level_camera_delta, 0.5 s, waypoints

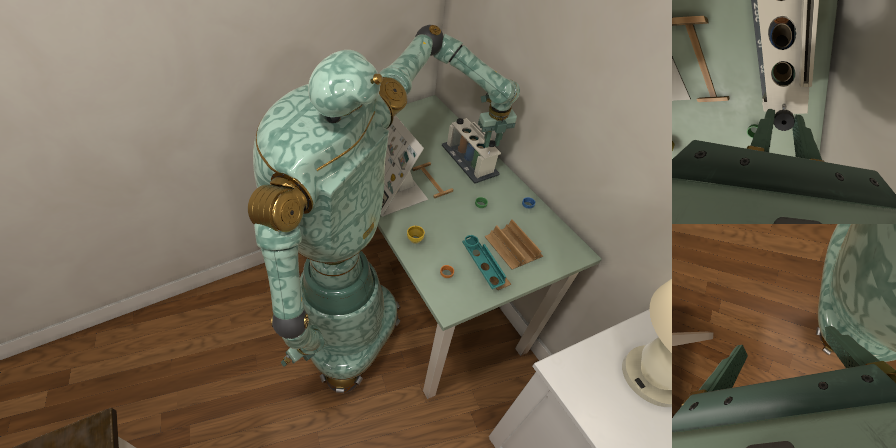R -261 1476 636, -36 91 19, 72 15 68, 110. L 472 1030 1199, 1 100 0, 99 -1 10, 26. Base. Camera 1956, -6 77 64, 100 8 0

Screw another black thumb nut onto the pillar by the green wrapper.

R500500501500499499500 L500516502500501500491 B500500500
